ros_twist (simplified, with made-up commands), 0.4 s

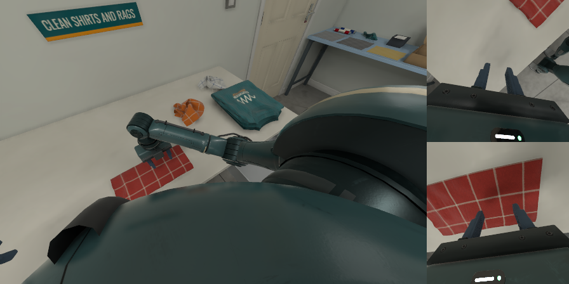R 453 -41 853, 0 0 -100, 2 -100 0, 63. L 368 352 961, 34 -18 -93, -83 -52 -21, 34. Base. Head -36 53. Camera 90 -43 1366, 49 -35 -79, -58 -81 0

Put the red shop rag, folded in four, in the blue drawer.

right_twist: {linear: {x: 0.000, y: 0.115, z: -0.028}, angular: {x: 0.04, y: 0.03, z: -0.05}}
right_gripper: {position: 0.063}
left_twist: {linear: {x: 0.000, y: 0.000, z: 0.000}, angular: {x: 0.00, y: 0.00, z: 0.00}}
left_gripper: {position: 0.034}
cmd_vel: {linear: {x: 0.000, y: 0.000}, angular: {z: 0.000}}
head: {pan: 0.00, tilt: 0.00}
